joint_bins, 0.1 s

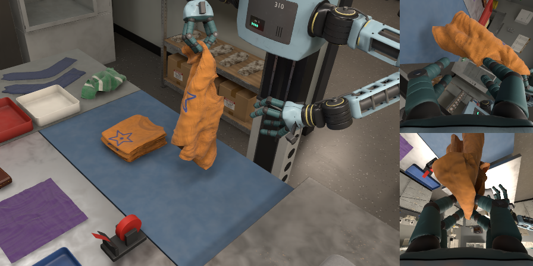R joints 147 25 -128 107 -40 43 84, 457 9 522, 24 44 -87, -88 47 0, 0, tips 18 -10 129, 19 6 127, -19 9 128, -19 -8 129. L joints 87 92 -107 116 -29 48 -70, 408 225 366, 21 -87 -45, 45 -32 83, 57, tips 19 36 131, 19 -37 131, -19 -37 131, -19 37 131. Torso joints 887. Base. Camera 1217 715 994, -59 -53 -60, -70 71 7

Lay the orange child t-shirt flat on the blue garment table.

127 129 130 128 124 129 134 0 128 128 128 128 128 128 128 128 128 128 128 128 125 128 125 127 137 126 129 132 128 128 128 128 128 128 128 128 128 128 128 128 127 128 128 128
